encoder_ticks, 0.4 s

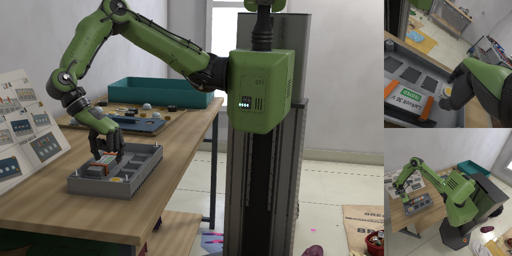R joints -38 137 93 63 60, 445 -305 81, -3 4 -100, -11 99 4, 28, tips 15 17 124, 15 77 125, 6 43 74, -10 41 66. Torso joints 520. Base. Camera 1288 287 461, -89 -37 -28, -39 92 2
1612,3603,3104,2765,2736,28,15,17,124,15,77,125,6,43,74,-10,41,66,520,0,0,2048

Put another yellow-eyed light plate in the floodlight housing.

1612,3601,3104,2765,2735,27,15,18,124,15,77,125,6,44,74,-10,41,66,520,0,0,1925
